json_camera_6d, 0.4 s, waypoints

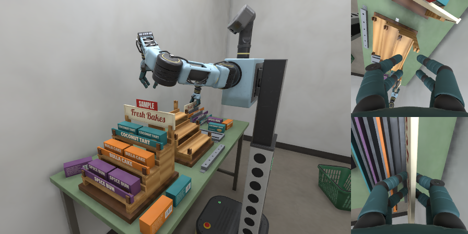R 182 -104 1700, -15 90 40, -82 -34 46, 0, tips 19 -9 131, 19 7 131, -19 7 131, -19 -9 130. L -129 -173 935, 5 85 52, -98 -6 18, 28, tips 19 22 131, 19 -22 131, -19 -22 131, -19 22 131. Base. Camera 532, 0 -95 -31
{"right": {"position": [0.182, -0.104, 1.700], "rotation": [-0.549, 0.263, -0.793, -0.823, -0.335, 0.458], "gripper": 0.000, "thumb": [0.019, -0.009, 0.131], "index": [0.019, 0.007, 0.131], "middle": [-0.019, 0.007, 0.131], "ring": [-0.019, -0.009, 0.130]}, "left": {"position": [-0.129, -0.173, 0.935], "rotation": [-0.185, 0.523, -0.832, -0.982, -0.059, 0.182], "gripper": 0.028, "thumb": [0.019, 0.022, 0.131], "index": [0.019, -0.022, 0.131], "middle": [-0.019, -0.022, 0.131], "ring": [-0.019, 0.022, 0.131]}, "base": [0.000, 0.000, 0.000]}

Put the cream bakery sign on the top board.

{"right": {"position": [0.181, -0.151, 1.683], "rotation": [-0.549, 0.260, -0.794, -0.822, -0.341, 0.456], "gripper": 0.000, "thumb": [0.019, 0.007, 0.123], "index": [0.019, -0.014, 0.119], "middle": [-0.019, -0.015, 0.118], "ring": [-0.019, 0.010, 0.119]}, "left": {"position": [-0.129, -0.173, 0.935], "rotation": [-0.185, 0.523, -0.832, -0.982, -0.058, 0.182], "gripper": 0.027, "thumb": [0.019, 0.022, 0.131], "index": [0.019, -0.022, 0.131], "middle": [-0.019, -0.022, 0.131], "ring": [-0.019, 0.022, 0.131]}, "base": [0.000, 0.000, 0.000]}
